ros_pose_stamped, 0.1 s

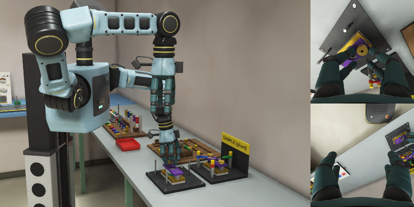R 389 -272 381, 0 0 -100, 0 100 0, 112, tips 19 -66 131, 19 66 131, -19 66 131, -19 -66 131. L 381 81 76, 20 -4 -98, 20 98 0, 27, tips 19 21 131, 19 -22 131, -19 -21 131, -19 22 131. Base. Camera 509 -1156 566, -16 97 -20, 99 16 1
right_pose: {position: {x: 0.3894, y: -0.2717, z: 0.3809}, orientation: {x: 0.000, y: -1.000, z: -0.001, w: 0.001}}
right_gripper: {position: 0.1117}
right_thumb: {thumb_x: 0.0186, thumb_y: -0.0658, thumb_z: 0.1312}
right_index: {index_x: 0.0186, index_y: 0.0657, index_z: 0.1312}
right_middle: {middle_x: -0.0186, middle_y: 0.0657, middle_z: 0.1312}
right_ring: {ring_x: -0.0186, ring_y: -0.0657, ring_z: 0.1312}
left_pose: {position: {x: 0.3813, y: 0.0815, z: 0.0765}, orientation: {x: 0.102, y: 0.989, z: -0.010, w: 0.102}}
left_gripper: {position: 0.0266}
left_thumb: {thumb_x: 0.0189, thumb_y: 0.0211, thumb_z: 0.1312}
left_index: {index_x: 0.0186, index_y: -0.0218, index_z: 0.1309}
left_middle: {middle_x: -0.0186, middle_y: -0.0210, middle_z: 0.1311}
left_ring: {ring_x: -0.0186, ring_y: 0.0215, ring_z: 0.1311}
base: {forward: 0.0000, left: 0.0000, turn_left: 0.000}

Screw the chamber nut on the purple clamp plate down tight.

right_pose: {position: {x: 0.3893, y: -0.2715, z: 0.3809}, orientation: {x: 0.000, y: -1.000, z: 0.000, w: 0.001}}
left_pose: {position: {x: 0.3816, y: 0.0834, z: 0.0756}, orientation: {x: 0.038, y: 0.994, z: -0.004, w: 0.106}}
left_thumb: {thumb_x: 0.0189, thumb_y: 0.0210, thumb_z: 0.1312}
left_index: {index_x: 0.0186, index_y: -0.0216, index_z: 0.1313}
left_ring: {ring_x: -0.0186, ring_y: 0.0214, ring_z: 0.1311}
base: {forward: -0.0003, left: 0.0001, turn_left: 0.000}
